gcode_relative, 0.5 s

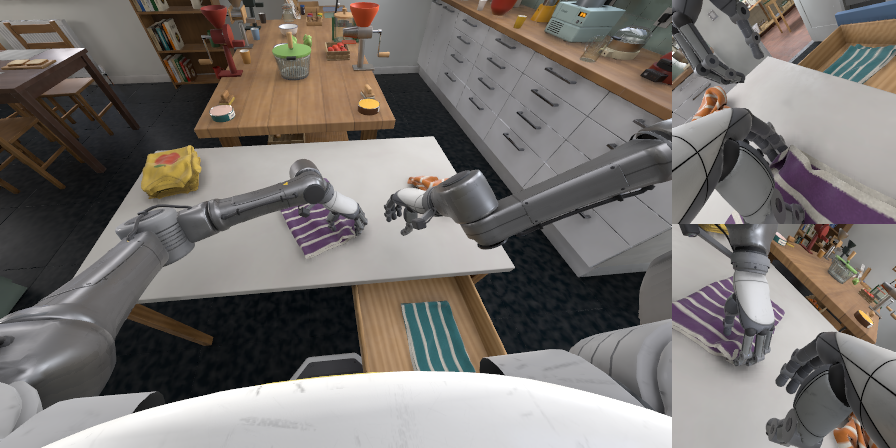R 488 -211 915, -1 1 -100, 93 35 0, 39, tips 14 23 134, 25 78 135, 6 79 135, -11 79 131. L 550 -74 818, 0 -1 -100, 17 98 -1, 60, tips 13 -13 134, 24 -89 135, 6 -90 135, -11 -86 132. Base. Camera 130 -8 1413, 60 -5 -80, -9 -100 0

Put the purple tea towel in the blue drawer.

T1 G91 G1 X0.0 Y0.0 Z0.0 A0.0 B0.0 C0.0 S38.8
T2 G91 G1 X0.7 Y-0.9 Z31.9 A-0.6 B0.4 C0.3 S74.9
T2 M100 (thumb) 0.0 4.9 0.0
T2 M100 (index) 0.0 -4.2 0.0
T2 M100 (middle) 0.0 -4.0 0.0
T2 M100 (ring) 0.0 -6.9 0.0
